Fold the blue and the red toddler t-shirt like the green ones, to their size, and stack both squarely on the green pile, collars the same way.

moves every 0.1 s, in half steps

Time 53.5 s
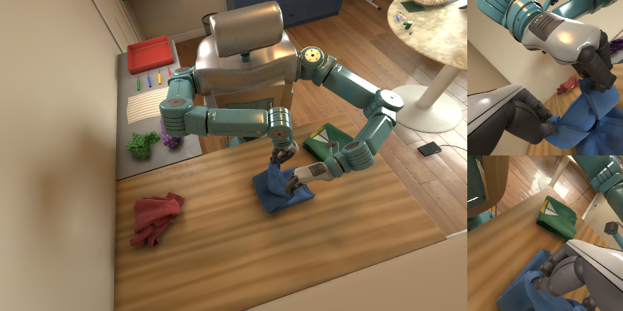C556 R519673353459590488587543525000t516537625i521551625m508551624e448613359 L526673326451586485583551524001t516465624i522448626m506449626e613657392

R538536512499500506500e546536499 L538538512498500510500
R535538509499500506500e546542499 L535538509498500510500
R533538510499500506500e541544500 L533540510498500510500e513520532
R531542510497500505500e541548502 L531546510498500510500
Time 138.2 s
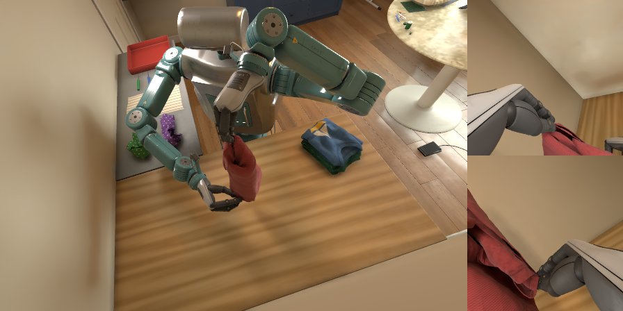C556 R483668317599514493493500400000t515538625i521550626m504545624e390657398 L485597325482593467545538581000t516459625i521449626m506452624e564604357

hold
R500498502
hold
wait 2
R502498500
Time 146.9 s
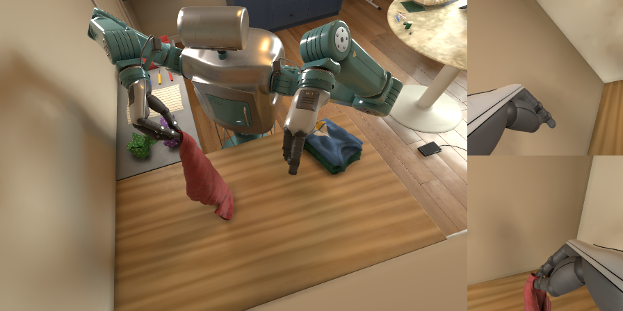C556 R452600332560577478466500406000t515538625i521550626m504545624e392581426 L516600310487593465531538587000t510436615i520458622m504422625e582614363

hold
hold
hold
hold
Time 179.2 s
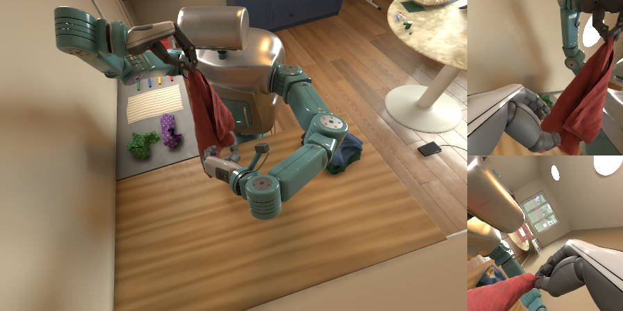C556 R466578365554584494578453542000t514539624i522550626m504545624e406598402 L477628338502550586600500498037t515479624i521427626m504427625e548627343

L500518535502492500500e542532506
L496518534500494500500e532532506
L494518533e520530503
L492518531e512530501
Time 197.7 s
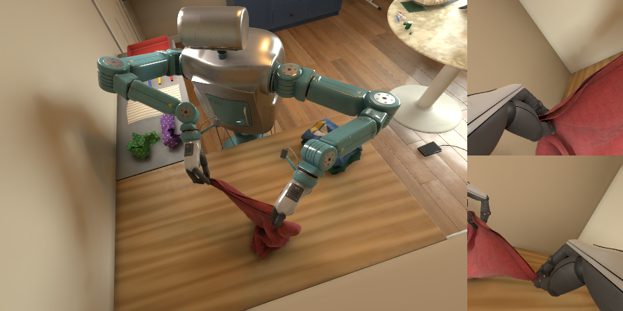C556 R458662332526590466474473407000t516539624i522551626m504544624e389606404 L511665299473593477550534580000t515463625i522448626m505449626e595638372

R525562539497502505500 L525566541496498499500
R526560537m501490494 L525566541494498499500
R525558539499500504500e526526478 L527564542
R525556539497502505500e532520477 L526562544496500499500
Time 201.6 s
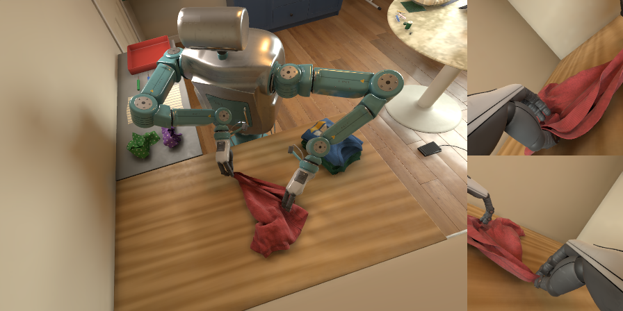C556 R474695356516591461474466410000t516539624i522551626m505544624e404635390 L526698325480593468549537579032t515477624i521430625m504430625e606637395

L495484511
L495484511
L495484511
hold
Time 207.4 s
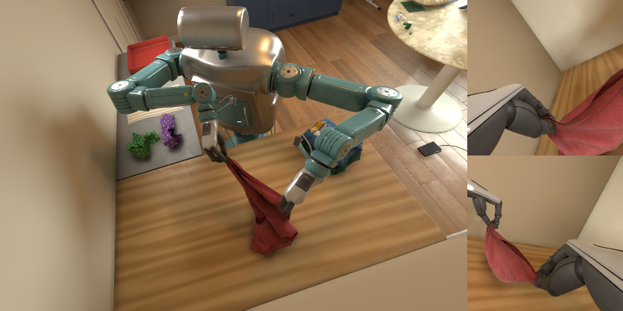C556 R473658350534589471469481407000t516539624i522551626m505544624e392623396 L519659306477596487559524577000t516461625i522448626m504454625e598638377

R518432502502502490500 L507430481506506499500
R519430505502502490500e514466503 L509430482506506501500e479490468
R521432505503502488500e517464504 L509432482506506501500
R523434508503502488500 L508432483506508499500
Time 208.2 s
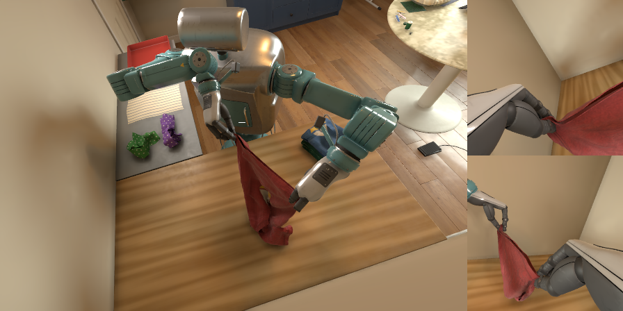C556 R483630353546584472463489408000t516539624i522551626m505544624e399611397 L522631300475597499565518574000t516461625i522448626m504454625e587633362

R531442510499502487500 L509440490502504499500e471470476
R530442512499502489500 L513440491502504500500
R534444512499502489500e525454516 L516440492502504500500
R536446511499502489500e526436529 L516444492
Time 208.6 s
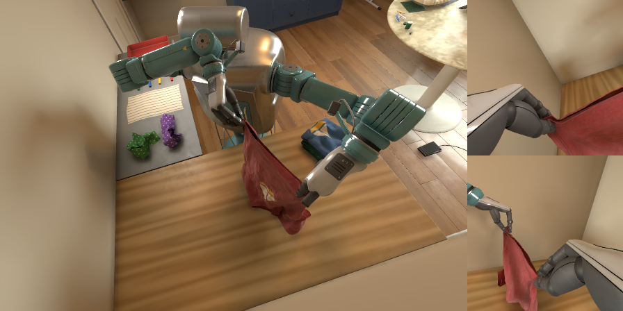C556 R491618355552580470461491408000t516539624i522551626m505544624e405604399 L525618298475597501568516572000t516461625i522448626m504454625e580627358

R540446512499502489500e526430537 L518444494502502499500
R541446516499502487500e532434539 L521444497502504500500
R544448515499502487500e533440541 L523446497502504500500
R546448515499502489500e539444543 L523448497
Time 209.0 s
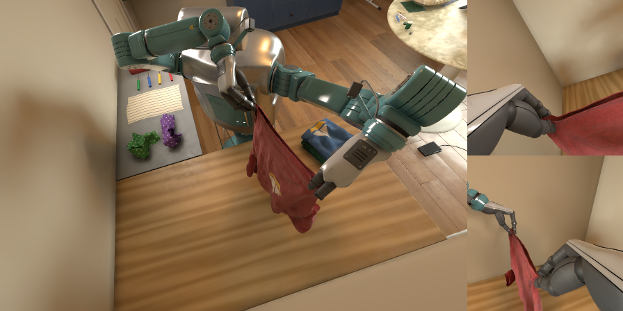C556 R500606357558575469459494409000t516539624i522551626m505544624e411590407 L529606297475597504569515570000t516461625i522448626m504454625e574619355

R548450516499502489500e542446545 L523448497502502499500
R547452518499502489500e542452545 L525450500
R538462513498502491500e537462540 L518462500500502500500
R527474509499502494500e527472531 L515474499500502500500
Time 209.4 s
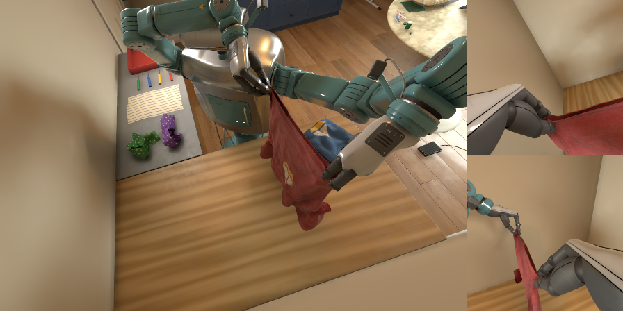C556 R509597360562571467457496410000t516539624i522551626m505544624e420580416 L534597297475597505571515569000t516461625i522448626m504454625e567609355

R514488503e514486518
R504496501 L502496500
hold
hold
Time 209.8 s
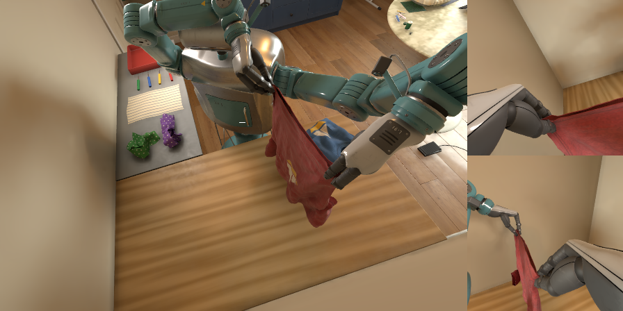C556 R511596360563571467457496410000t516539624i522552626m505544624e422578418 L534596297475597505571515569000t516461625i522448626m504454625e566607355

hold
hold
hold
hold
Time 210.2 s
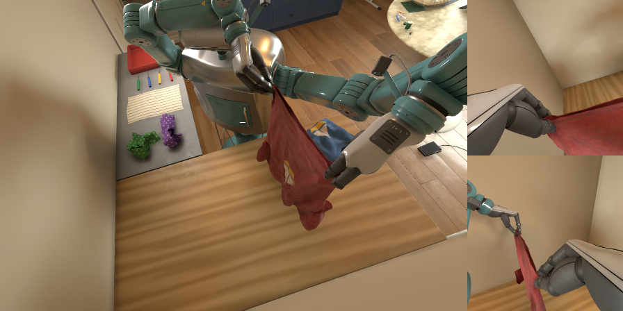C556 R511596360563571467457496410000t516539624i522552626m505544624e422578418 L534596297475597505571515569000t516461625i522448626m504454625e566607355

hold
hold
hold
hold
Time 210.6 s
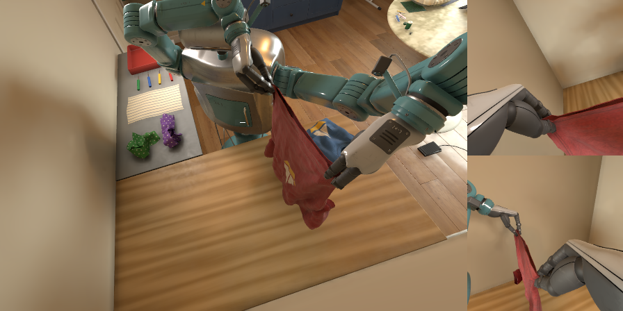C556 R510596360563571467457496410000t516539624i522552626m505544624e422578418 L534596297475597505571515569000t516461625i522448626m504454625e566607355

hold
hold
hold
hold
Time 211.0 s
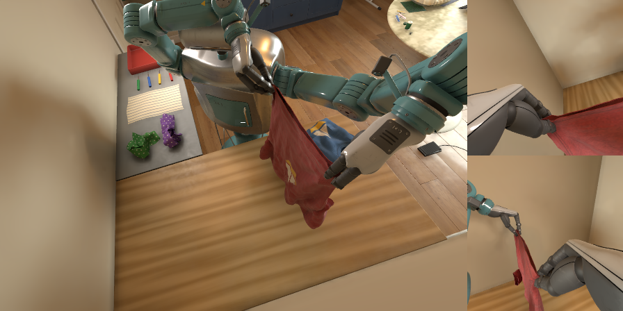C556 R510596360563571467457496410000t516539624i522552626m505544624e422578418 L534596297475597505571515569000t516461625i522448626m504454625e566607355

hold
hold
hold
hold
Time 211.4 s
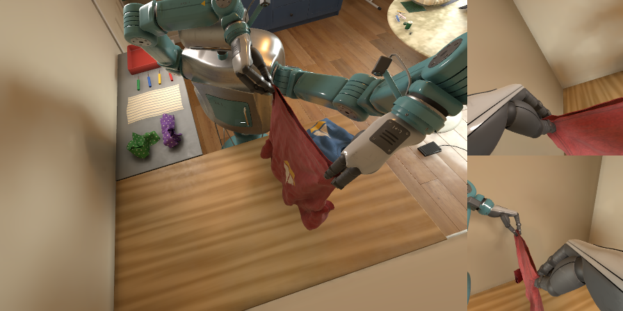C556 R510596360563571467457496410000t516539624i522552626m505544624e422578418 L534596297475597505571515569000t516461625i522448626m504454625e566607355

hold
hold
hold
hold
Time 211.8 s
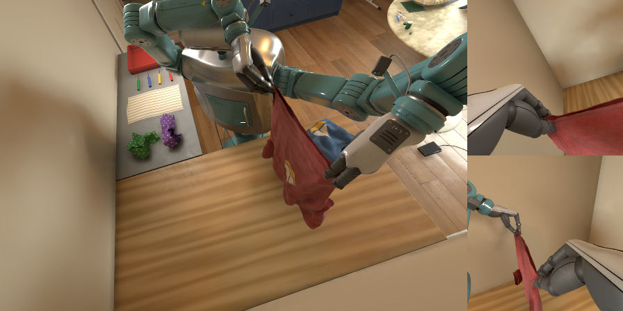C556 R510596360563571467457496410000t516539624i522552626m505544624e422578418 L534596297475597505571515569000t516461625i522448626m504454625e566607355

hold
hold
hold
hold
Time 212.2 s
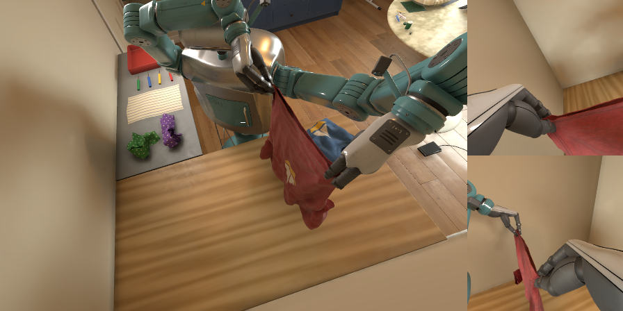C556 R510596360563571467457496410000t516539624i522552626m505544624e422578418 L534596297475597505571515569000t516461625i522448626m504454625e566607355

hold
hold
hold
hold
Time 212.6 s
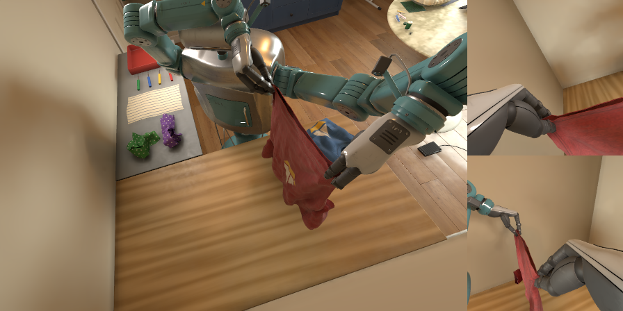C556 R510596360563571467457496410000t516539624i522552626m505544624e422578418 L534596297475597505571515569000t516461625i522448626m504454625e566607355

hold
hold
hold
hold
hold
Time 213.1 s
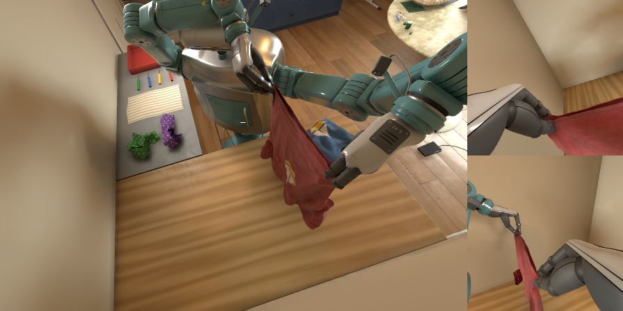C556 R510596360563571467457496410000t516539624i522552626m505544624e422578418 L534596297475597505571515569000t516461625i522448626m504454625e566607355

hold
hold
hold
hold
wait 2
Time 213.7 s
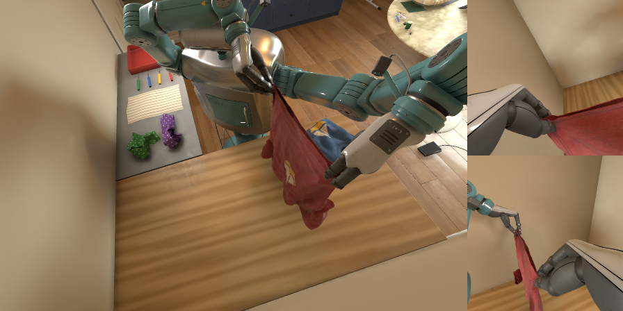C556 R510596360563571467457496410000t516539624i522552626m505544624e422578418 L534596297475597505571515569000t516461625i522448626m504454625e566607355

hold
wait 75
R524500510499494504500e519490513 L519500507
R549502518500488508500e541482527 L541502516496500499500
R568508525499480512500e553486526 L558508525494500499500
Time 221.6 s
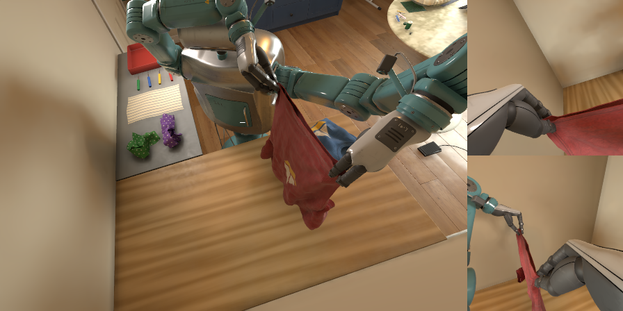C556 R515597362562573470461495408000t516540624i522552626m505544624e426576421 L538596299476597504571515569000t516461625i522448626m504454625e568608357

R570514524499476514500e553500509 L560518525495500497500
R559522519500474516500e543506500 L547526518495500497500
R542526514500474516500e531504501 L532528514495500497500
R520532511500480516500e515504499 L512534509495500497500
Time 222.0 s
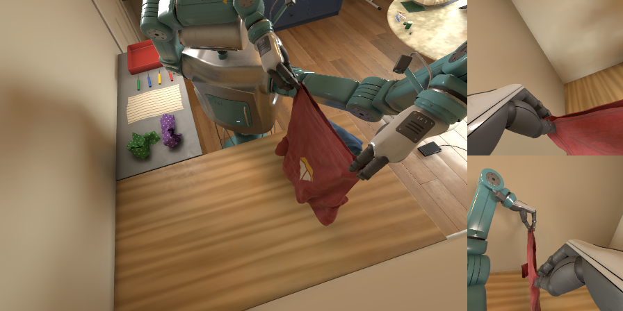C556 R527600366558579479477492403000t516540624i522552626m505544624e436577422 L548600302477597500571517569000t516461625i522448626m504454625e578615360

R501540504502488517500 L495542503493500496500
R484552498502496517500 L476554496495502497500
R472560495502500517500 L465560491495504497500
R467558492504504516500 L459560490495506495500
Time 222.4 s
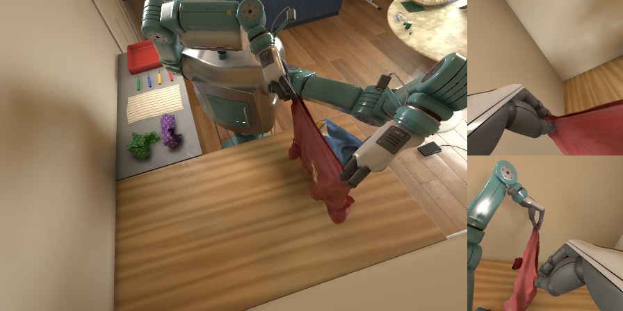C556 R525612367548587484485491402000t516540624i522552626m505544624e435578420 L545612302480598495572518567000t516461625i522448626m504454625e584624362

R466554489508506516500 L457556489493504494500
R464552489508508516500 L456554487493504494500
R460550488508510516500 L456552487493504494500
R456548487508512516500 L454550487493504494500
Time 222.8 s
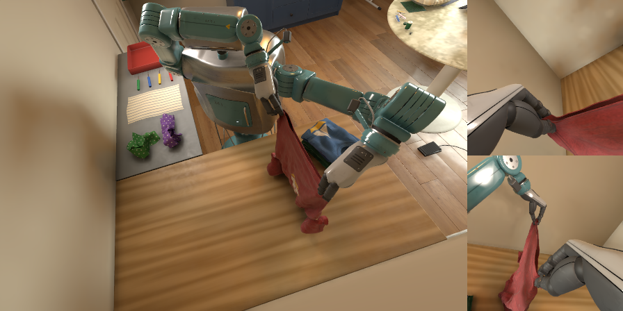C556 R517623365537592487480494402000t516540624i522552626m505544624e434580417 L536623300485598491575517564000t516461625i522448626m504454625e587629363

R454546485508512516500 L452548484491504494500e504508501
R452546484510510517500e488520474 L450548484491506494500e499508498
R452546486510510517500e487524468 L450546486493506496500
R452546484508510516500e488522472 L450548486493504494500
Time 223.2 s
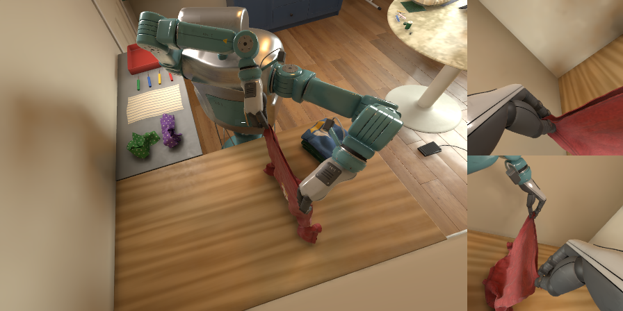C556 R506634362525597492473499404000t516540624i522552626m505544624e431583413 L525634297489598486578518560000t516461625i522448626m504454625e586632362

R454548485508510516500e489526470 L452548486493504494500
R454548487507514512500e486526472 L452548486493506494500
R454548487507516506500e480524474 L452548486494506492500
R454546487506518501500e473526475 L452548486494506490500
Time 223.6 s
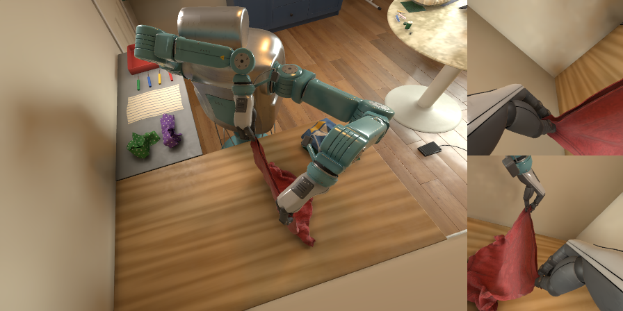C556 R496644359516599495464501407000t516540624i522552626m505544624e428588407 L515644294493598482581516556000t516461625i522448626m504454625e584634360

R452546484506518501500e473536469 L452546486494506490500
R452548484507518504500e474534473 L452548484494506492500
R452548486507518504500e473534475 L452548484494506492500
R454546487506518501500t504536479e471538474 L452548486494506490500
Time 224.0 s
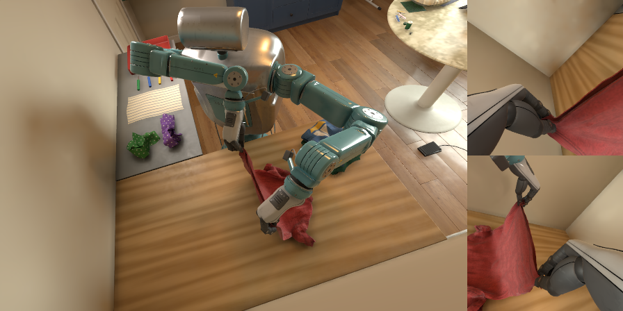C556 R486654356514599498452505413000t516540624i522553626m505544624e422595401 L505654291498597478584513552000t516461625i522448626m504454625e578636355

R452548486506518501500e472544472 L450546486496506491500
R452548486505518503500e475544475 L450546486496506493500
R452546486506518501500e469550476 L452546486494506492500
R452546486504520499500e465554477 L452548486494506492500
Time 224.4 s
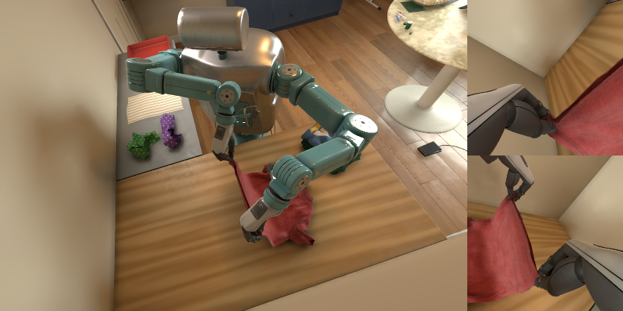C556 R476664353513599500440508420000t516540624i522553626m505543624e415605396 L495664288504597474587510548000t516461625i522448626m504454625e571639350

R452546486503520497500e467544484 L452548486492506490500
R452548486503520497500e464548487 L452546486492508490500
R450548486503522495500e460554488 L452548486492508490500
R450546486501524494500e463548493 L450546486492508492500
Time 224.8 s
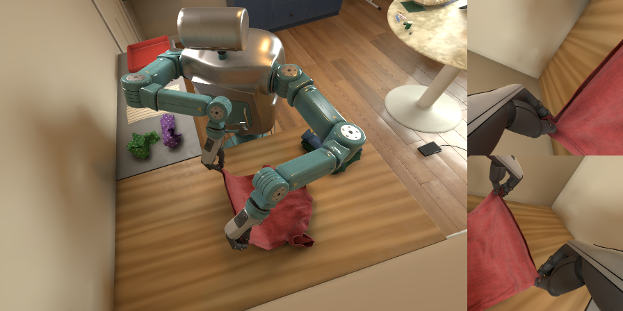C556 R465674350516599501429512430000t517540624i522553626m505543624e407616393 L485674285509595469590506543000t516461625i522448626m504454625e563642346

R451546488499522494500e466542496 L450548488492506492500
R452546486501522494500 L450546486492506492500
R448544485501522494500 L450546486492508490500
R448542485499522494500 L450542484494506492500
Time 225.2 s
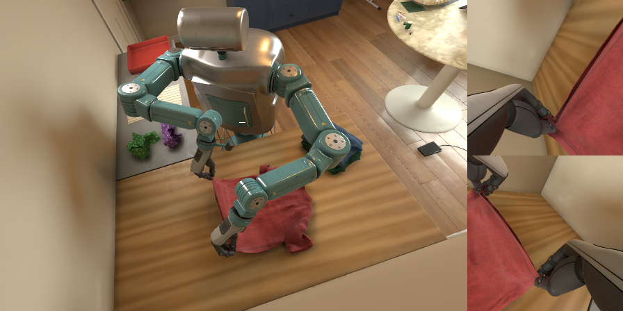C556 R455684347521598498419516443000t517540624i522553626m505543624e400624393 L474684282513592463593502538000t516461625i522448626m504454625e552646343

R448542487499520494500 L448540485493504494500
R446542487497520495500e463536509 L448542485
R446540487495518495500 L447540483
R446538487495518495500 L447538483
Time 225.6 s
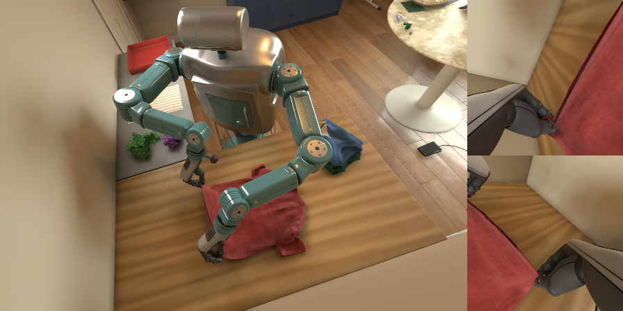C556 R444693344524597493413519455000t517540624i522553626m505543624e392631395 L463692279515591461593500536000t516461625i522448626m504454625e540649342

R446536487497518495500 L446538485
R455528489497514495500 L458530486
R469518492497510497500 L472518489
R484510496 L487508495
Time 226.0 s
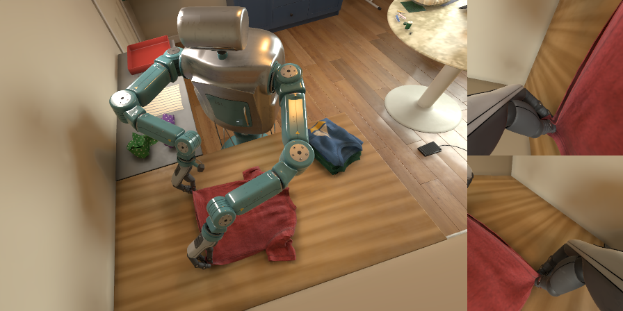C556 R434699342527596488409521464000t517540624i522553626m505543624e386635398 L454699276515591461593500536000t516461625i522448626m504454625e529652342

L494502499
hold
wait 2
Rt504536480
R496502501t503531484i497475488m501494496 L497504497t504463481i497523488m501509494
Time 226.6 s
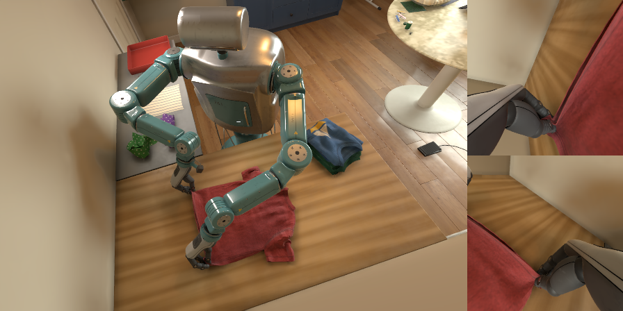C556 R434699341526596488409521464000t517540624i522553626m505543624e385636398 L453699276515591460593500536000t516461625i522448626m504454625e529652342

R491504502t500511495i499493496m500509500 L493506494t501485492i499505496m500494498
R489506503t499489500i499513500m499524503 L491506494t499509498i499487499m500484500
R491504502t499482501i499516500m500523503 L491502496t499517500i499482501m500481501
R493500502t499479501i499519498m502518500 L493500496t499521501i499481500m500481501
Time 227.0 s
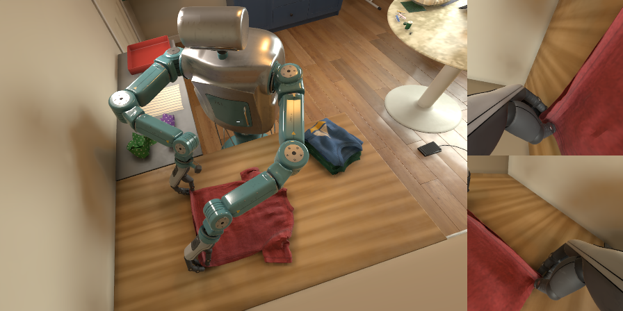C556 R432700342526596488409521464014t516533624i521562626m503562626e384636399 L451700275515591460593500536012t515466624i521438626m504440625e526652342

R494496501t499488501i500510499m501509499 L493496496t500512501i500490500
R492492500t500496500i500503499 L495494497t500504500i500498499m500495500
R492490500 L494490499
R494486501t500501500 L494486499t500499500
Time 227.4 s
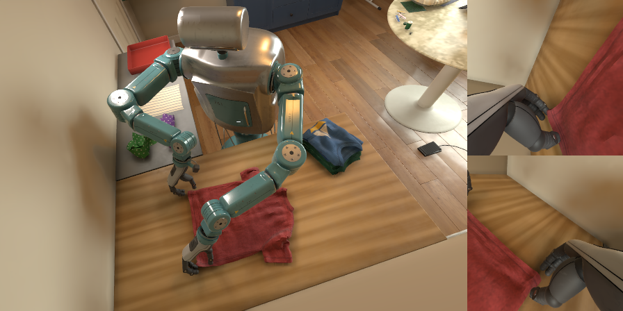C556 R430699342526596488409521464035t515522624i521572625m504571625e383636400 L450699274515591460593500536034t515478624i521429625m504428625e524652342

R496486499 L494486499
R498490500 L498490500
hold
hold
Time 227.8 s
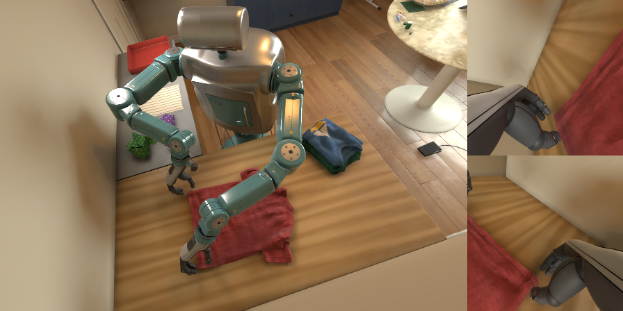C556 R430697342526596488409521464034t515522624i521571625m504571625e382635400 L449697274515591460593500536033t515477624i521429625m504429625e524651342

hold
hold
R500492500500494502500 L502488500501496502500
R498484500501486504500 L503474503502490507500
R496472499501480506500 L508460508503486511500
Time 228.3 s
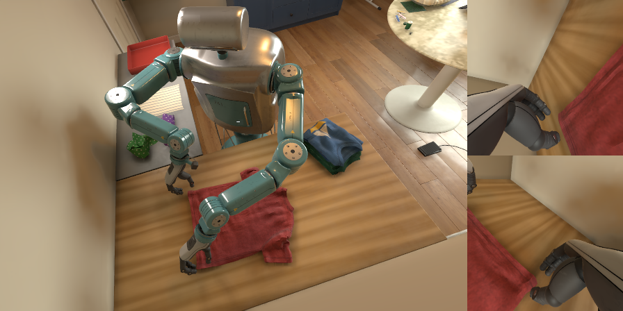C556 R429694342525596490411519458034t515522624i521571625m504571625e382633400 L450693275514592462591503540033t515477624i521429625m504429625e525650342

R496466499498476508500e492472508 L512452511503482513500
R496466499498472508500e489470510 L516448512502480515500
R494468499500472508500 L519448515504480516500e536480496
R494468499500472508500 L523454516504478516500
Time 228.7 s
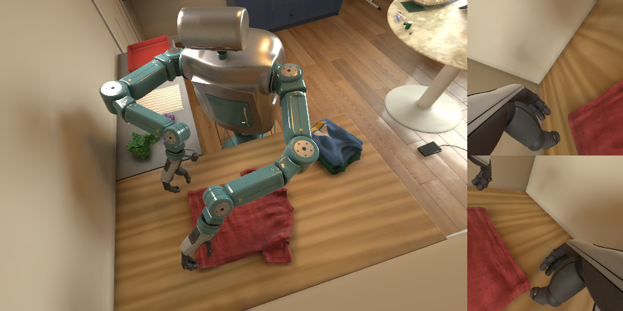C556 R428687342521598494420513441034t515522624i521571625m504571625e380628402 L453682278509594466584511553033t515477624i521429625m504429625e532647341

R496468499500472510500 L525454516502478515500
R496474499498474508500 L525460516503480513500
R497478497498474508500 L527462517503480513500
R496480499498476508500 L530464522503478511500
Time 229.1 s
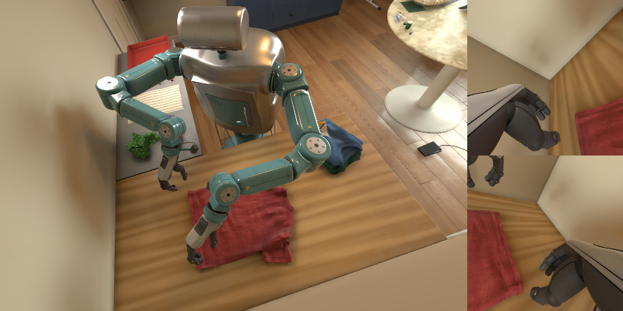C556 R427682342516599496433508427034t515522624i521571625m504571625e378624405 L459674282504595469573518566033t515477624i521429625m504429625e540645341

R496478499499478506500 L532466522502478509500
R496480501497480503500 L535468523501478506500
R494482501497482503500 L539468526501476506500
R496482501497480505500 L544468529501476506500
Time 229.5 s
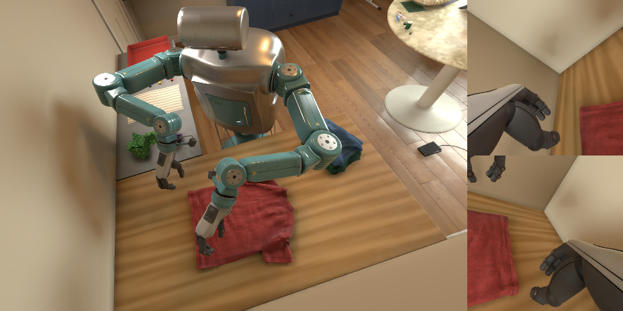C556 R426678342513599497444504417034t515522624i521571625m504571625e375622407 L467667287504595470559522577033t515477624i521429625m504429625e547643342

R496480501497480505500 L548470530501478506500e539484508
R496482501497480505500 L552470531501478506500
R496482501497480505500 L554470532501478506500
R496482499497480503500 L558470533501478506500
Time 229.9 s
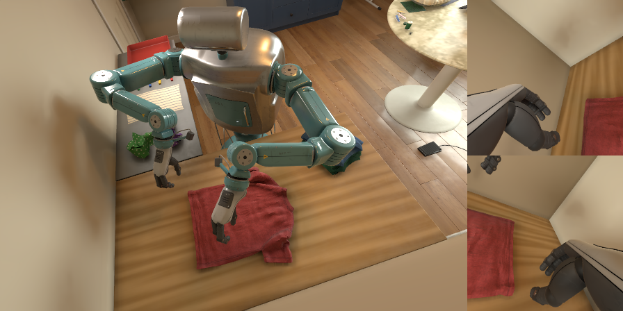C556 R425674342509599496457500410034t515522624i521571625m504571625e372621410 L478660293504596471545525586033t515477624i521429625m504429625e555640344

R496484501497482503500e490486514 L561472536501476506500
R496486501497482505500e490486514 L567474539502476507500
R495486503497480505500 L570476540502478507500
R496486501497480505500 L572478542501478506500
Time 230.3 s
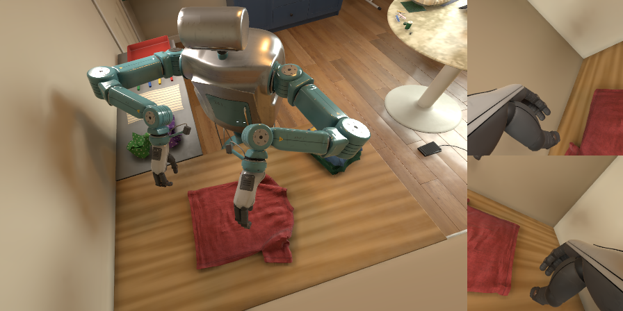C556 R424671342506600495470497405034t515522624i521571625m504571625e370619413 L493655302503596472528526592033t515477624i521429625m504429625e566639348

R496488501497480505500 L576478543501478506500
R495490503499480506500 L580478544502476507500
R495490503499480504500 L583480547502476507500
R495492503497480503500 L585482548501478506500e562484550
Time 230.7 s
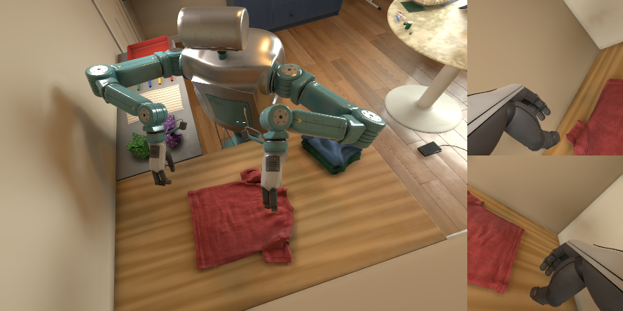C556 R423668343504600494485494401034t515522624i521571625m504571625e367619416 L510650311503596473511527596033t515477624i521429625m504429625e578637355

R497494503497480505500 L587484548501478506500
R497494503497480505500 L592486552502476507500
R496496501497482503500 L590490551503478505500
R496498501497486503500 L574492541501482504500
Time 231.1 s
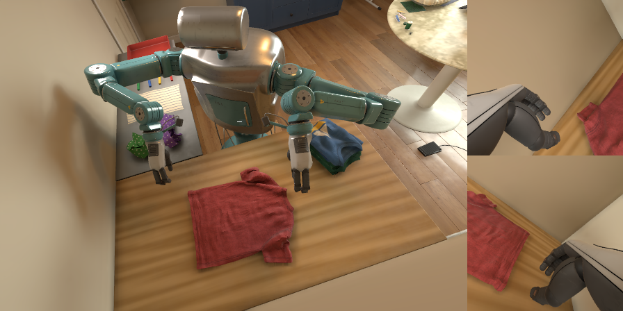C556 R422667343501600492499492400034t515522624i521571625m504571625e365619419 L529648321503596474494527596033t515477624i521429625m504429625e592635369

R498498501499490504500 L552494529501488502500
R498500500500494502500 L527498515
L509500504500498500500
hold
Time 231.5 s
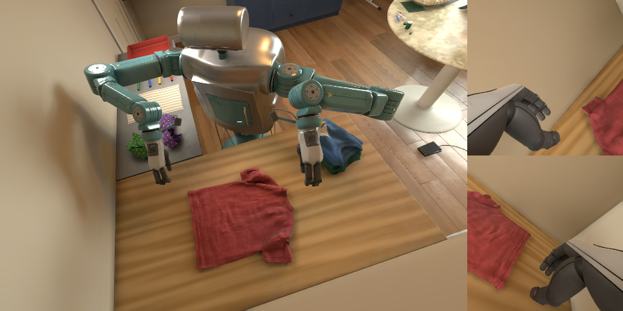C556 R422667343500600491503491400034t515522624i521571625m504571625e364620419 L534647324502596474490527596033t515477624i521429625m504429625e597635376

hold
R519500507500498500500t500497500i500503500m500503500 L496504484502500500500
R540500512t500496500i500504500m500504500 L491510471504502499500
R560502517502496500500 L488516458506504499500
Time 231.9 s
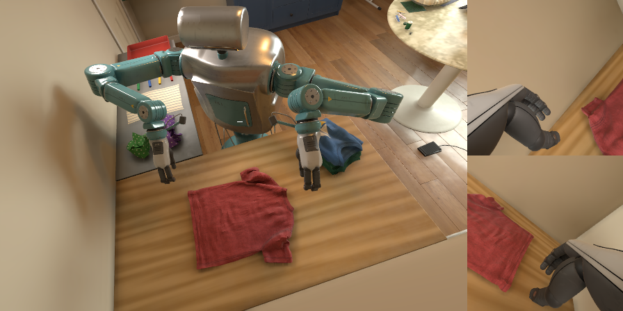C556 R427667345500600491504491400040t515520624i521574625m504574625e366619418 L533649320503597476491524597033t515477624i521429625m504429625e596635374

R571504522504494501500e532486469 L486522449506504501500
R574506524504492501500e539484466 L484526447506504501500
R575508523502492499500e541486467 L486528449506504499500
R573510522502494499500e542496465 L485528451506504499500
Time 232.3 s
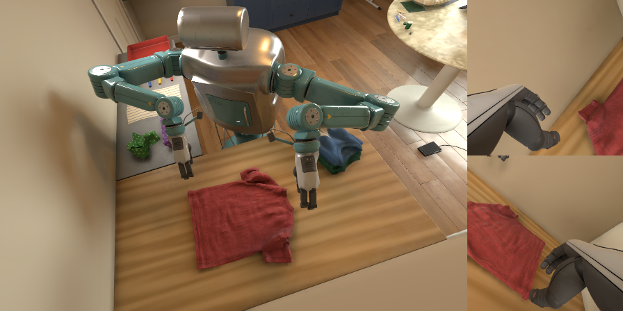C556 R443669349501600494509494401042t515519624i521575625m504575625e373616411 L530654310502598481494519598033t515477624i521429625m504429625e592637369

R571510522504494501500e544496465 L483532451506504501500
R571512522504492501500e545494468 L485536453506506501500
R569514521502492500500 L484536455504506501500
R567516521502494499500 L484538457506504499500
